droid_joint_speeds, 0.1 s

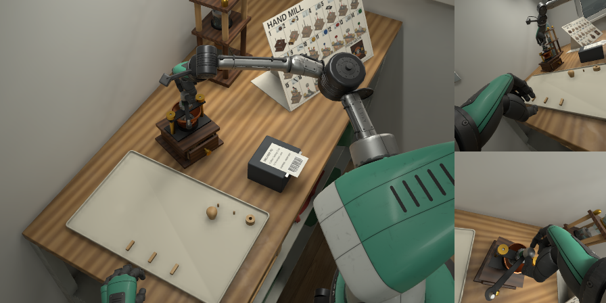R joints 143 58 -121 82 76 -81 66, 618 -432 1048, 2 0 -100, 71 -71 1, 11, tips 18 28 107, 18 64 108, 6 45 63, -10 41 57, -22 41 52. L joints 67 48 -43 94 115 -57 -35, 564 85 968, 1 -55 -83, -41 76 -51, 16, tips 15 -32 124, 21 -62 125, 4 -62 125, -13 -63 122, -28 -65 109. Torso joints 173. Base. Camera 256 473 2004, 16 -61 -78, -97 -25 -1

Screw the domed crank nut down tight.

[-0.35, -0.68, 0.06, -0.77, 0.09, -0.98, 1.54, 1.00, 0.000, 0.000, 0.000, 0.000, 0.000, 0.000, 0.000, 0.000, 0.000, 0.000, 0.009, -0.002, 0.000, 0.000, 0.000, 0.00, 0.00, 0.00, 0.01, -0.01, 0.00, 0.01, 0.84, 0.000, 0.000, 0.000, 0.000, 0.000, 0.000, 0.000, 0.000, 0.000, 0.000, 0.000, 0.000, 0.000, 0.000, 0.000, 0.000, 0.000, 0.000, 0.00]
